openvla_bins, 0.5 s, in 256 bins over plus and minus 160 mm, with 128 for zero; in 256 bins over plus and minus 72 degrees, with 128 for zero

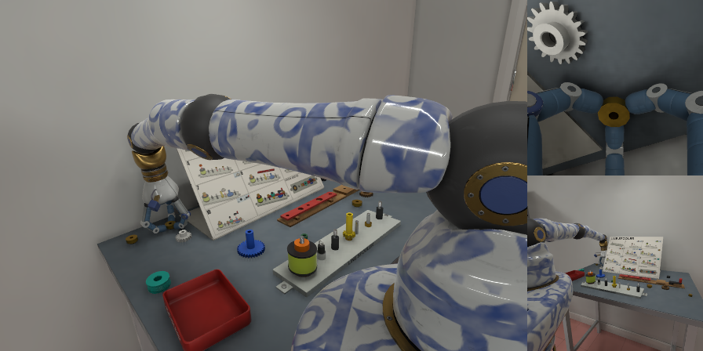R -249 140 786, 12 91 39, -93 -3 36, 23, tips 0 -21 132, 17 10 132, -17 9 132. Base. Camera 1185, -8 -94 -35

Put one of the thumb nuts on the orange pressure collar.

136 90 79 127 123 126 15 128 128 128 128 128 128 128 128 128 128 128 128
